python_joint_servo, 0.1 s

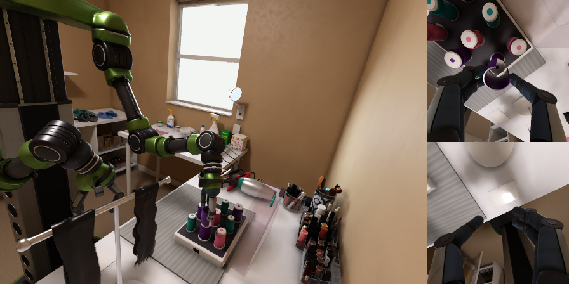R joints -9 -8 134 -148 99 -41, 398 -116 188, 0 0 -100, -46 -89 0, 50, tips 0 -34 145, 12 33 146, -12 33 147. L joints -8 26 84 27 -82 136, 650 91 157, -1 2 -100, 58 -82 -2, 35, tips 0 26 145, 12 -28 147, -12 -25 147. Torso joints 616. Base. Camera 837 -420 593, -34 88 -32, 91 40 12
right.servo_j([-0.151, -0.132, 2.334, -2.590, 1.721, -0.724])
right.gripper.move(0.050)
right.move_thumb(0.000, -0.034, 0.145)
right.move_index(0.012, 0.033, 0.146)
right.move_middle(-0.012, 0.033, 0.147)
left.servo_j([-0.142, 0.460, 1.467, 0.476, -1.438, 2.380])
left.gripper.move(0.035)
left.move_thumb(0.000, 0.026, 0.145)
left.move_index(0.012, -0.028, 0.147)
left.move_middle(-0.012, -0.025, 0.147)
torso.move(0.616)
base.move(0.000, 0.000, 0.000)

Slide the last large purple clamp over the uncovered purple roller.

left.servo_j([-0.143, 0.455, 1.462, 0.477, -1.427, 2.376])
left.gripper.move(0.020)
left.move_thumb(0.000, 0.015, 0.142)
left.move_index(0.012, -0.018, 0.145)
left.move_middle(-0.012, -0.016, 0.145)
